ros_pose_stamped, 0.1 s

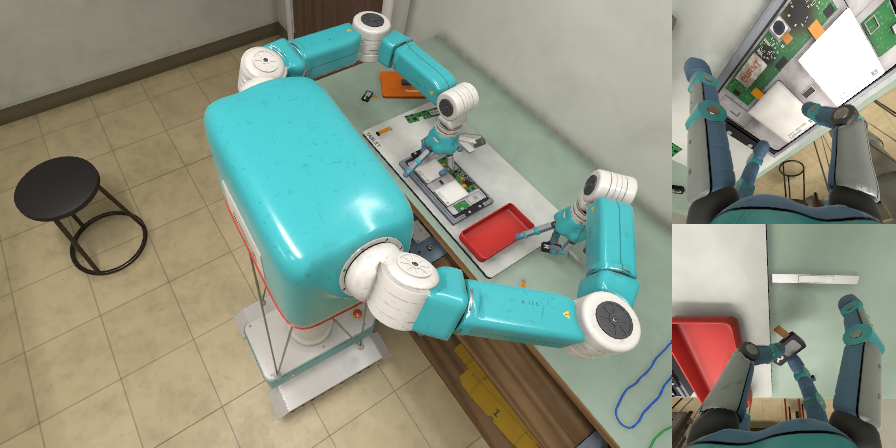R 525 -291 68, -1 -1 -100, -65 -76 2, 10, tips 0 -8 122, 76 0 121, 0 15 125, -85 0 118. L 418 49 65, 0 1 -100, 4 -100 -1, 55, tips 0 34 123, 90 0 114, 0 -34 123, -96 0 108. Base. Camera -171 -426 889, 27 44 -85, 88 -48 3
right_pose: {position: {x: 0.5248, y: -0.2908, z: 0.0676}, orientation: {x: 0.938, y: -0.347, z: -0.004, w: 0.007}}
right_gripper: {position: 0.0098}
right_thumb: {thumb_x: 0.0000, thumb_y: -0.0077, thumb_z: 0.1217}
right_index: {index_x: 0.0758, index_y: 0.0000, index_z: 0.1213}
right_middle: {middle_x: 0.0000, middle_y: 0.0155, middle_z: 0.1253}
right_ring: {ring_x: -0.0847, ring_y: 0.0000, ring_z: 0.1178}
left_pose: {position: {x: 0.4180, y: 0.0485, z: 0.0647}, orientation: {x: -1.000, y: -0.022, z: 0.002, w: 0.006}}
left_gripper: {position: 0.0551}
left_thumb: {thumb_x: 0.0000, thumb_y: 0.0343, thumb_z: 0.1233}
left_index: {index_x: 0.0901, index_y: 0.0000, index_z: 0.1137}
left_middle: {middle_x: 0.0000, middle_y: -0.0342, middle_z: 0.1235}
left_ring: {ring_x: -0.0962, ring_y: 0.0000, ring_z: 0.1084}
base: {forward: 0.0000, left: 0.0000, turn_left: 0.000}

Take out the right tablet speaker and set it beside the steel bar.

right_pose: {position: {x: 0.5353, y: -0.3341, z: 0.0681}, orientation: {x: 0.908, y: -0.419, z: -0.005, w: 0.007}}
right_gripper: {position: 0.0000}
right_thumb: {thumb_x: 0.0000, thumb_y: 0.0221, thumb_z: 0.0944}
right_index: {index_x: 0.0755, index_y: 0.0000, index_z: 0.1214}
right_middle: {middle_x: 0.0000, middle_y: -0.0303, middle_z: 0.0779}
right_ring: {ring_x: -0.0849, ring_y: 0.0000, ring_z: 0.1176}
left_pose: {position: {x: 0.4180, y: 0.0490, z: 0.0643}, orientation: {x: -1.000, y: -0.022, z: 0.002, w: 0.005}}
left_gripper: {position: 0.0552}
left_index: {index_x: 0.0937, index_y: 0.0000, index_z: 0.1105}
left_middle: {middle_x: 0.0000, middle_y: -0.0344, middle_z: 0.1234}
left_ring: {ring_x: -0.0957, ring_y: 0.0000, ring_z: 0.1089}
